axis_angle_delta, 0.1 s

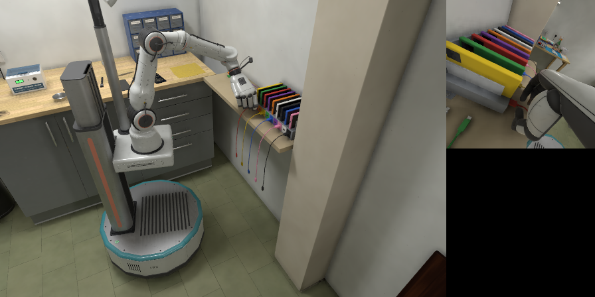R 621 57 923, 18 3 -98, 22 -98 1, 9, tips 24 45 154, 25 89 156, 9 61 105, -14 58 92, -31 56 83. Base. Camera 241 -1279 1728, 13 78 -61, 98 -18 -1

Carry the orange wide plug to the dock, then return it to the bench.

position: -0.4 0.0 0.8; rotation: -0.07 0.18 0.98 0.2; gripper: 1.0; thumb: 0.0 -0.2 0.0; index: -0.1 0.1 0.0; middle: 0.0 0.0 0.0; ring: 0.0 0.0 0.1; little: 0.1 -0.1 0.1
base: 0.0 0.0 0.0
